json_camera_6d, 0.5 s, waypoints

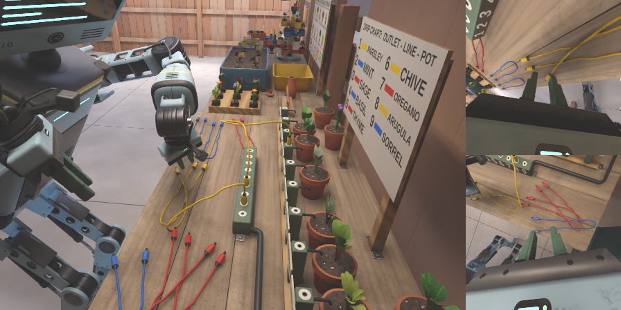R -249 53 505, 40 67 63, 46 45 -77, 27. L -142 21 916, 2 48 88, -79 55 -28, 24. Base. Camera 1370, 2 -86 -50
{"right": {"position": [-0.249, 0.053, 0.505], "rotation": [0.796, -0.591, 0.130, 0.458, 0.447, -0.769], "gripper": 0.027}, "left": {"position": [-0.142, 0.021, 0.916], "rotation": [0.617, 0.683, -0.391, -0.786, 0.549, -0.283], "gripper": 0.024}, "base": [0.000, 0.000, 0.000]}

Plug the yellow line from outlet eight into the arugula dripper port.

{"right": {"position": [-0.249, 0.053, 0.505], "rotation": [0.796, -0.591, 0.130, 0.458, 0.447, -0.769], "gripper": 0.027}, "left": {"position": [-0.175, 0.034, 0.975], "rotation": [0.254, 0.943, -0.214, -0.931, 0.179, -0.318], "gripper": 0.027}, "base": [0.000, 0.000, 0.000]}
